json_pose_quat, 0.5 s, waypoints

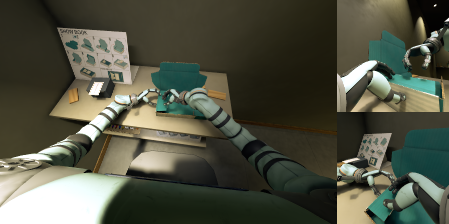R 443 64 102, -18 66 -73, 96 27 0, 24, tips 13 21 104, 18 57 105, 3 58 105. L 480 113 60, -11 -89 -43, -77 35 -53, 49, tips 13 -8 105, 18 -71 105, 4 -69 105. Base. Head 6 56. Camera 109 8 603, 47 5 -88, 10 -100 -1
{"right": {"position": [0.443, 0.064, 0.102], "rotation": [0.292, -0.562, -0.742, -0.222], "gripper": 0.024, "thumb": [0.013, 0.021, 0.104], "index": [0.018, 0.057, 0.105], "middle": [0.003, 0.058, 0.105]}, "left": {"position": [0.480, 0.113, 0.060], "rotation": [0.270, 0.337, -0.777, 0.459], "gripper": 0.049, "thumb": [0.013, -0.008, 0.105], "index": [0.018, -0.071, 0.105], "middle": [0.004, -0.069, 0.105]}, "base": [0.000, 0.000, 0.000], "head": [0.097, 0.982]}

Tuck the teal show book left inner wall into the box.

{"right": {"position": [0.444, 0.058, 0.082], "rotation": [0.292, -0.564, -0.740, -0.222], "index": [0.018, 0.058, 0.105]}, "left": {"position": [0.479, 0.113, 0.057], "rotation": [0.259, 0.341, -0.774, 0.466], "gripper": 0.050, "middle": [0.002, -0.071, 0.106]}}
